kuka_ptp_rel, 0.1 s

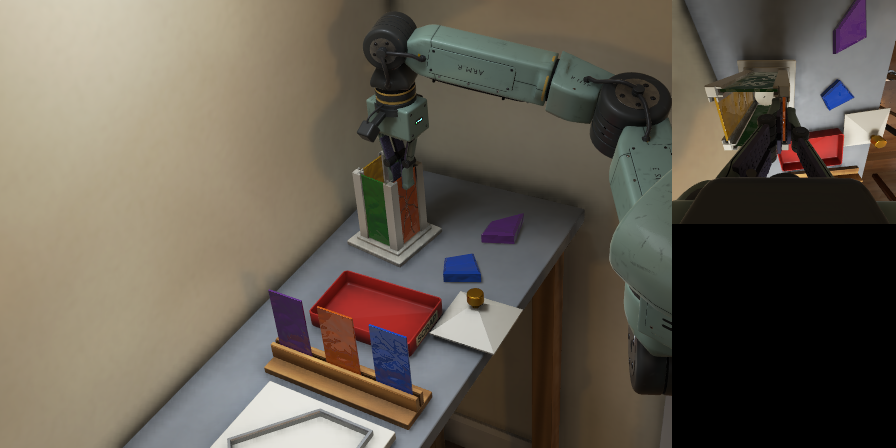R joints 51 105 -82 76 -77 101 -69, 799 -117 142, 0 0 -100, -99 -11 0, 2. Torso joints 591. Base. Camera -152 734 988, 65 -48 -59, -66 -74 -12

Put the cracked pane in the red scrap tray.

PTP_REL {A1 -0.22, A2 0.71, A3 0.41, A4 -0.73, A5 0.46, A6 0.72, A7 -0.27}
GRIP(0.0)
